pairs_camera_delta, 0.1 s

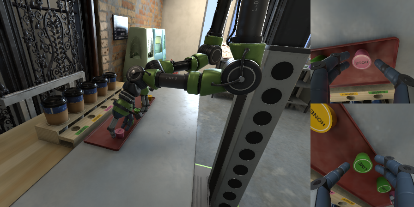R -94 30 851, -20 93 31, 70 36 -62, 51, tips 0 -35 146, 12 34 147, -12 34 147. L -149 113 665, -22 84 50, -50 34 -79, 51, tips 0 35 145, 12 -33 146, -12 -34 146. Base. Camera 438, 7 -90 -43

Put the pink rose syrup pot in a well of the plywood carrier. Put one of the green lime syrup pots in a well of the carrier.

R: position x=+0 y=+1 z=+1 rotation rx=+0.0 ry=-0.1 rz=+0.1 grip=-2 thumb thumb_x=+0 thumb_y=+2 thumb_z=+0 index index_x=+0 index_y=-2 index_z=+0 middle middle_x=+0 middle_y=-2 middle_z=+0 | L: position x=+0 y=+1 z=+1 rotation rx=+0.0 ry=+0.0 rz=+0.1 grip=-2 thumb thumb_x=+0 thumb_y=-2 thumb_z=+0 index index_x=+0 index_y=+2 index_z=+0 middle middle_x=+0 middle_y=+2 middle_z=+0 | base forward=+0 left=+0 turn_left=+0.0
